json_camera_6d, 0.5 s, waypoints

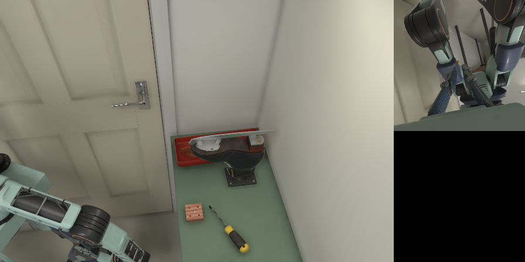R -461 464 1319, -89 -4 45, -34 71 -61, 18. Base. Camera 1891, 0 -65 -76
{"arm": {"position": [-0.461, 0.464, 1.319], "rotation": [0.293, 0.699, 0.653, -0.340, 0.714, -0.611], "gripper": 0.018}, "base": [0.000, 0.000, 0.000]}

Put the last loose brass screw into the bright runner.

{"arm": {"position": [-0.461, 0.464, 1.319], "rotation": [0.289, 0.698, 0.655, -0.341, 0.714, -0.611], "gripper": 0.018}, "base": [0.000, 0.000, 0.000]}
